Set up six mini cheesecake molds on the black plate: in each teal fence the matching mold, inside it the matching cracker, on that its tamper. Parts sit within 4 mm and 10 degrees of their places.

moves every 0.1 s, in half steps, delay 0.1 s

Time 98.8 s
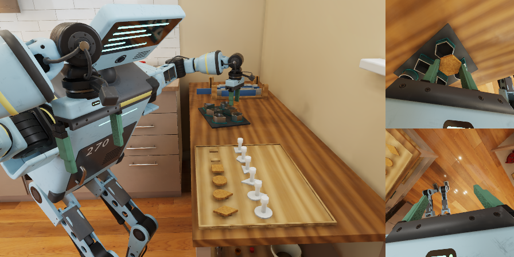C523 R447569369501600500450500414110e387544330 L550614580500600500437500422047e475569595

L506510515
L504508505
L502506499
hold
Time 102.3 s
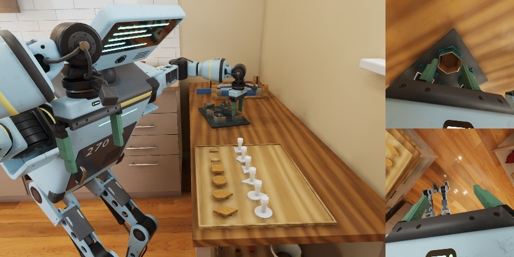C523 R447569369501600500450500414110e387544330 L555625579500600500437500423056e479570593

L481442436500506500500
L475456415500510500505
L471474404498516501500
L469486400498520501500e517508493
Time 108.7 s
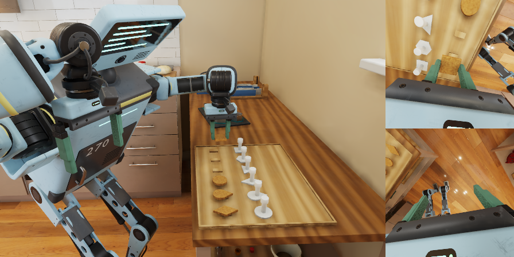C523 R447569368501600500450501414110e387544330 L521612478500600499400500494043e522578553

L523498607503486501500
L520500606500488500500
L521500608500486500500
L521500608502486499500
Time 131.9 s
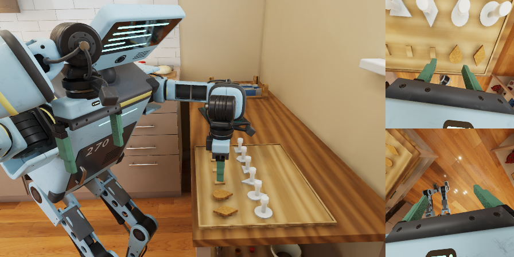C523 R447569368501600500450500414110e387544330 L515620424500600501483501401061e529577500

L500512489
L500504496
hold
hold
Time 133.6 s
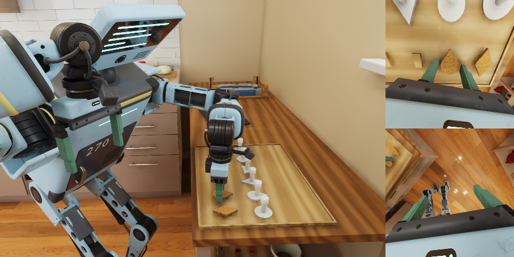C523 R447569368501600500450500414110e387544330 L515636420500600500481500402051e528586497

hold
L500500500500500500497
hold
L500500500500500500497
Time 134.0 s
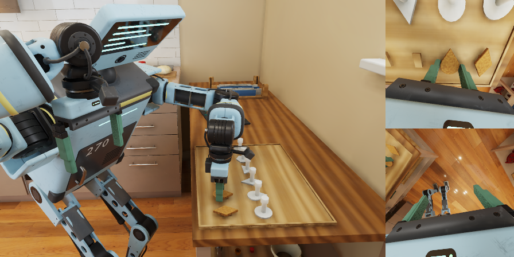C523 R447569368501600500450500414110e387544330 L515636420500600500481500402045e528586497

hold
hold
hold
L500486500
L501466502e503478503
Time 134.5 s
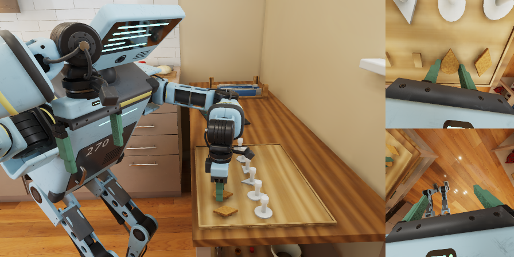C523 R447569368501600500450500414110e387544330 L515636420500600500481500402043e528586497

L502438510e506464510
L501420523500502500500e508456520
L502418549500504500500
L506428575500506500500
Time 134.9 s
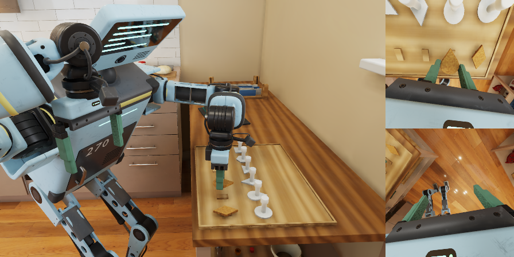C523 R447569368501600500450500414110e387544330 L515624423500600500480500402043e529579499

L508448596500508500500
L508470607500512500500e505476606
L507486611503514501500e498474615
L506496614503516501500e489486614
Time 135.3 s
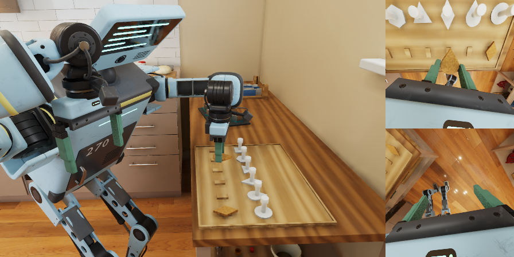C523 R447569368501600500450501414110e387544330 L517612445501600499473499404043e530571523

L506500614501518502500
L509500615501518502500
L509502615503516501500
L506502614503516501500
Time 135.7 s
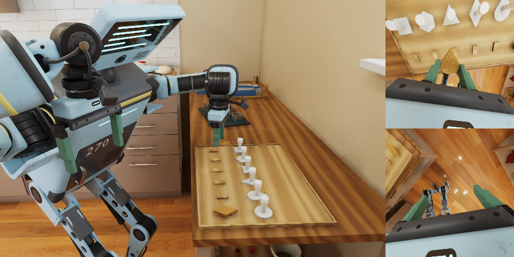C523 R447569368501600500450501414110e386544330 L518611466500600499462499408043e526572542

L508500613500518500500
L508500613500518500500
L506500614503516501500
L508500613503516501500
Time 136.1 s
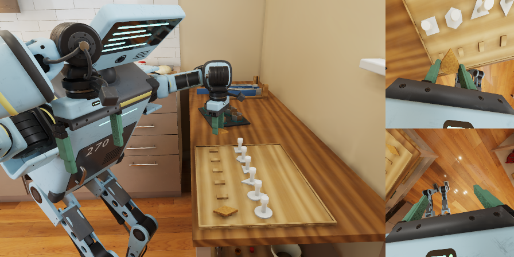C523 R447569368501600500450501414110e387544330 L520611491500600499450499413043e514573567

L508500613502518499500
L508500613500518500500
L508500613500516500500
L509500615502516499500e401498554
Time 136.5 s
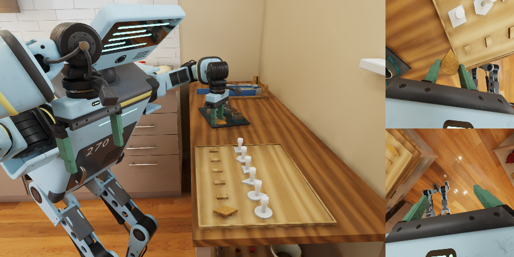C523 R447569368501600500450501414110e387544330 L521612515500600499440500420043e493573586

L508500613502518499500e404502544
L507500611500518500500e412504533
L506500614503516501500
L506500614503512501500
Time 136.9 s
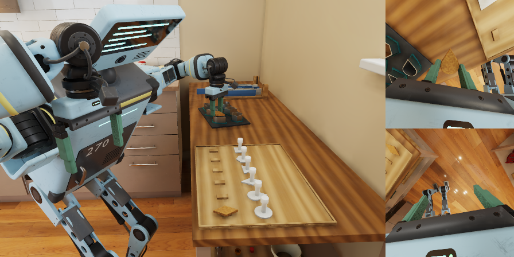C523 R447569368501600500450501414110e387544330 L523612540500600499430500429043e472573596

L508502613502510499500
L508506613502508499500e443504509
L507512605e459508505
L506514592
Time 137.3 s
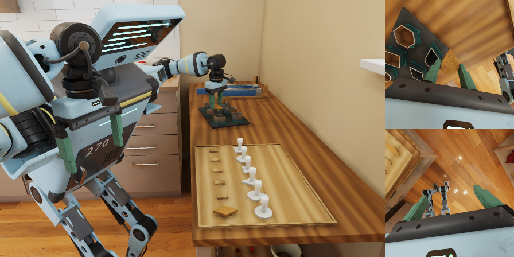C523 R447569368501600500450501414110e387544330 L525612564500600500425500434043e457572599

L504514565
L503512540
L500508517
L500508504500502500500
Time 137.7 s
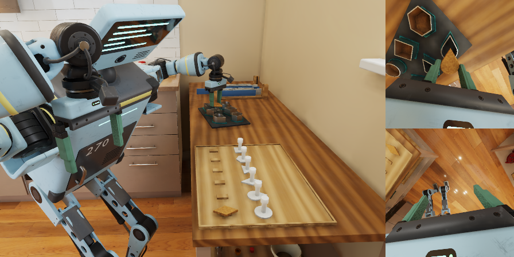C523 R447569368501600500450500414110e386544330 L526615579500600500424500434043e452573600

L502506499
L502504499
hold
hold
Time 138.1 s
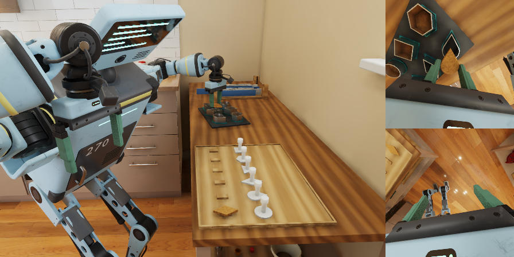C523 R447569368501600500450500414110e387544330 L526616580500600500424500435043e452573600

hold
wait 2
L504510494
L511522489
L514536486
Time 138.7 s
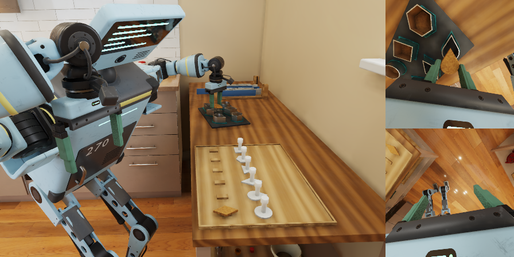C523 R447569368501600500450500414110e387544330 L527618579500600500424500435043e452573600

L514544486500502500500e514508499
L507542491e508508499
L503532497e500504500
L500522500e500502500
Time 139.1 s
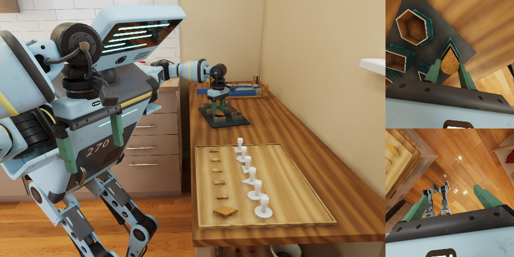C523 R447569368501600500450500414110e387544330 L529627577500600500423500436043e455574599

L500516500
hold
hold
hold
L500500500
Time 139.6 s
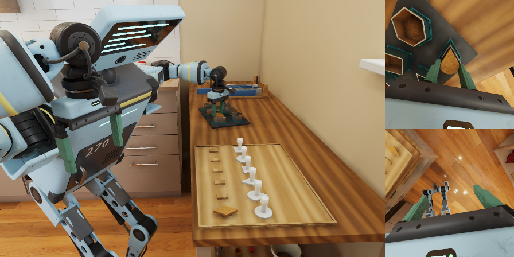C523 R447569368501600500450500414110e387544330 L529629577500600500423500436043e455574599

L501498502
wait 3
L500502500
L500504500
L500506500
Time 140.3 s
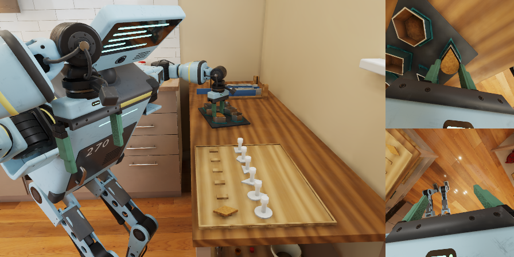C523 R447569368501600500450500414110e387544330 L529629577500600500423500436043e455574599

hold
hold
L501502502
L501498502
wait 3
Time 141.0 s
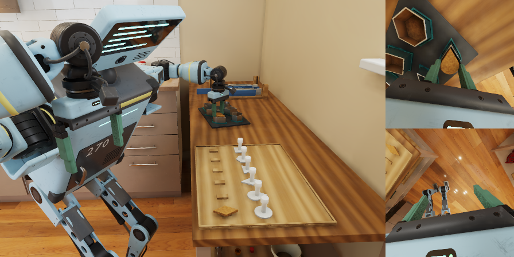C523 R447569368501600500450500414110e387544330 L529628577500600500423500436043e455574599

L500502500
L500504500
L500506500
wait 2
L500500500
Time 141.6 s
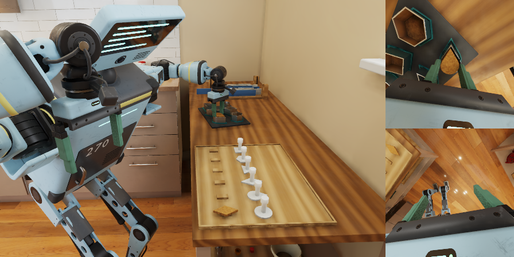C523 R447569368501600500450500414110e387544330 L529629577500600500423500436043e455573599

hold
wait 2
L500500500500500500509
hold
hold
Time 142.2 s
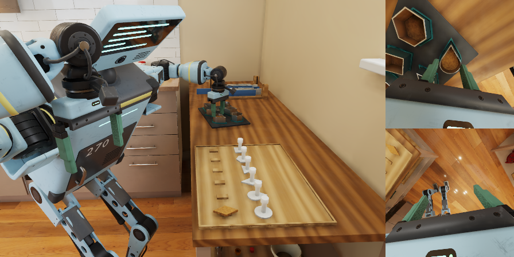C523 R447569368501600500450500414110e387544330 L529629577500600500423500436052e455573599

hold
hold
L500488500
L500472496
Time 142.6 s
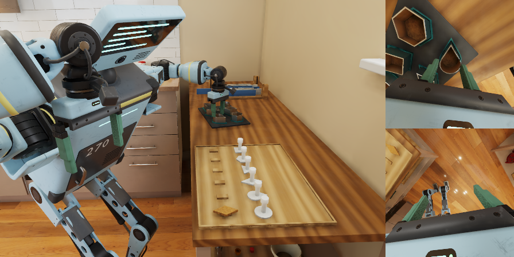C523 R447569368501600500450500414110e387544330 L529628577500600500423500436052e455573599

L499450477
L498434451e521502498
L496440424500498500500
L496458403
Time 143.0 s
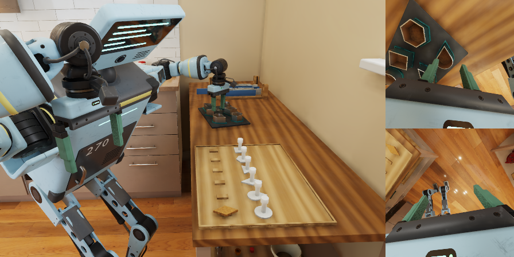C523 R447569368501600500450500414110e387544330 L529617570500600500424500436052e457573599

L494480391500496500500
L492490387500494500500e564502483
L493496384498492501500e572506480
L494498386498492501500e581504472
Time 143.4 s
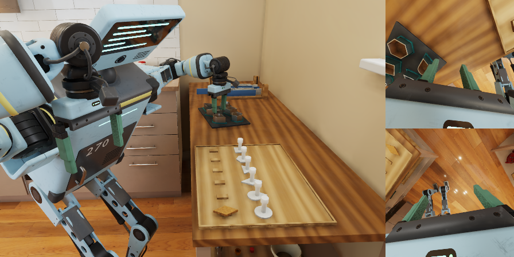C523 R447570368501600500450500414110e387544330 L527613547500600501426501433052e468572597

L494498386498490501500
L492502387500490500500
L491502385500490500500
L493500384498490501500
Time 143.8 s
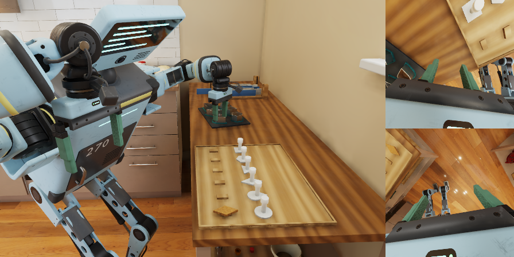C523 R447569368501600500450500414110e387544330 L525613522500600501431501428052e486573590

L494500386498490501500
L492500387498492501500
L492500387498492501500e584500409
L492500387499490498500e577498405
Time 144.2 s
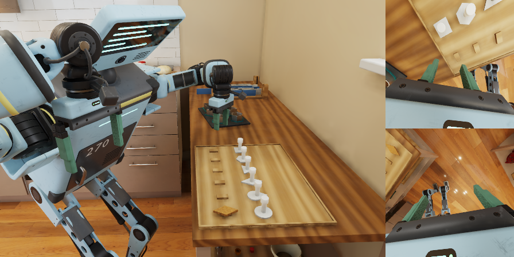C523 R447569368501600500450500414110e387544330 L524613494499600500436500423052e512574569

L492500387499490498500e568496400
L493502389498490501500
L494500386498490501500
L492502387500490500500
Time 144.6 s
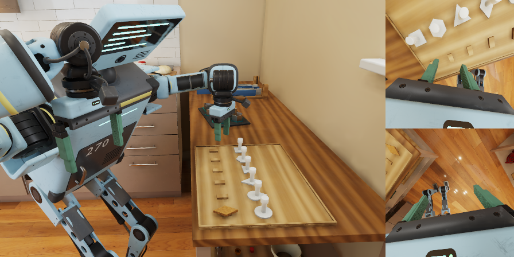C523 R447569368501600500450500414110e387544330 L522613473500600500442500419052e523574552

L492500387499492498500
L492500387499492498500e522492386
L493500389497490499500e513490390
L495500388498490501500e504492391
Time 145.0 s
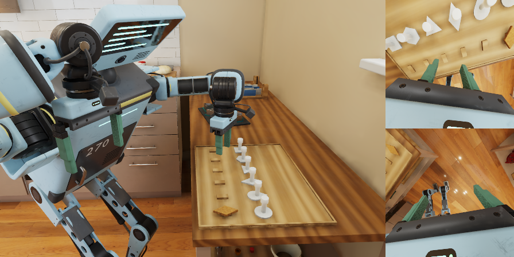C523 R447569368501600500450500414110e387544330 L520613449500600501448501415052e530574526

L495500388500492500500
L492504387499494498500
L493512389497496499500
L494520393
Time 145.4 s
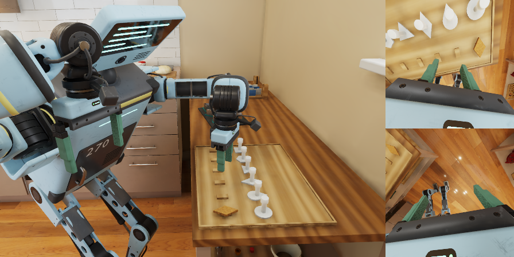C523 R447569368501600500450500414110e387544330 L519613424500600501453500412052e529572502

L494534403499498498500
L496544418
L498538445
L501526470
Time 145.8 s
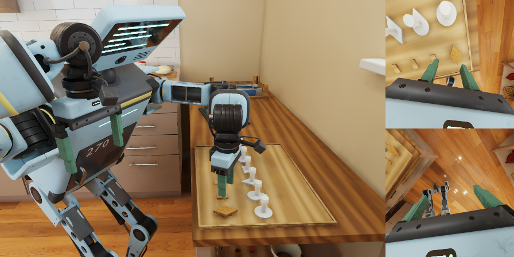C523 R447569368501600500450500414110e387544330 L517620404500600501454501411052e524574482

L503514490
L501506497
hold
hold
L500500500
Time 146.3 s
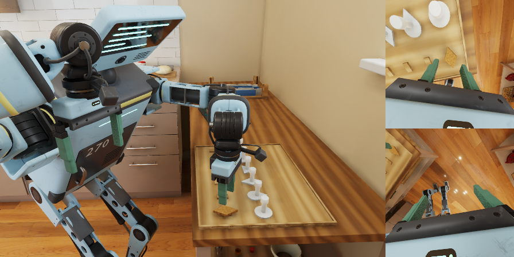C523 R447569368501600500450500414110e387544330 L517623402500600500454500411052e522576479

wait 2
L499512498500500500497
L497526497500502500496
L497544499
L500554500500502500497
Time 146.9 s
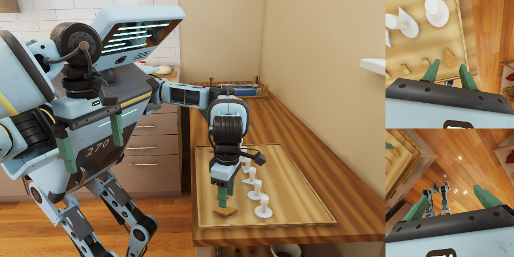C523 R447569368501600500450500414110e387544330 L517628401500600500453500412048e522579479

L501548502
L500532500500502500500
L500514500
L500504500
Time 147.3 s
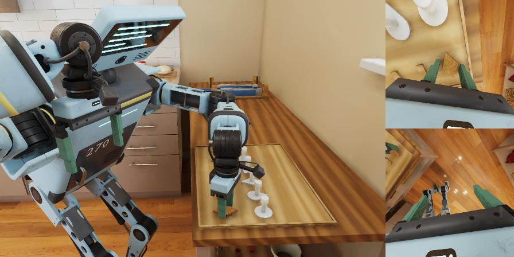C523 R447569368501600500450500414110e387544330 L517636401500600500452500412045e522583479

hold
L500500500500500500497
L500500500500500500496
hold
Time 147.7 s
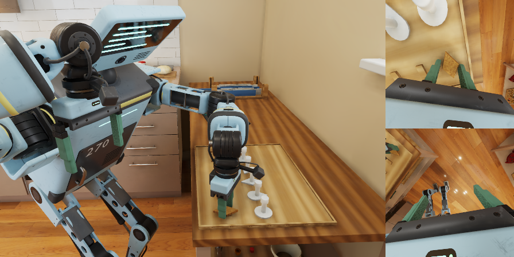C523 R447569368501600500450500414110e387544330 L517636401500600500452500412041e522583479

L500500500500500500497
hold
L500500500500500500497
hold
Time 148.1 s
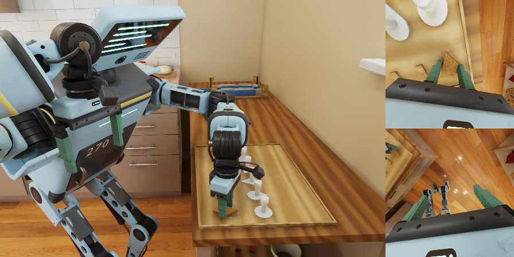C523 R447569368501600500450500414110e387544330 L517636401500600500452500412035e522583479

L500500500500500500497
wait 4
L500486500500500500496
L501468502500500500509
L501442508
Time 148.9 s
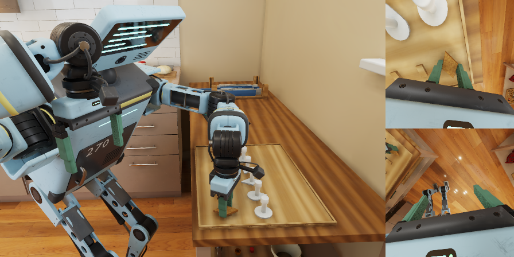C523 R447569368501600500450500414110e387544330 L517635402500600500452500412033e522582479

L499422520
L500418545
L502426570501500502500
L504446591
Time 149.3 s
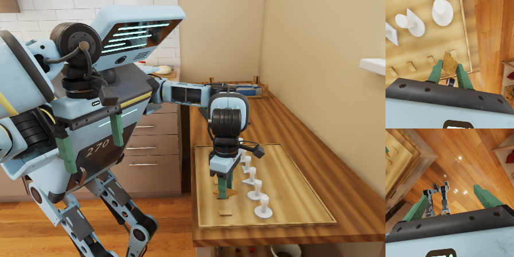C523 R447569368501600500450501414110e387544330 L517618409501600500452500412034e526574487

L503466602501502502500
L502484609e522496601
L502496609501502502500e516496606
L502500609
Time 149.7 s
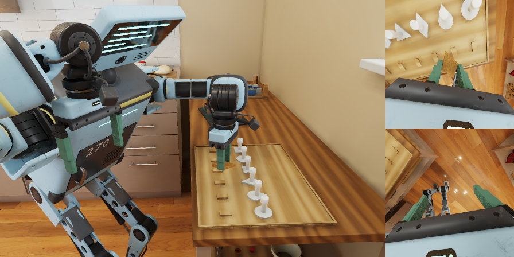C523 R447569368501600500450501414110e387544330 L518611428500600499451500413034e530572503

L503502611503504501500
L501502611503504501500
L503502611
L503502611501504502500
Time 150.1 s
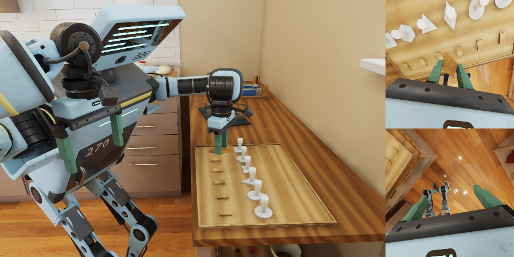C523 R447569368501600500450501414110e387544330 L518611451500600500449500414034e530573526

L503502613
L503500611503504501500
L503500611
L502500609500502500500
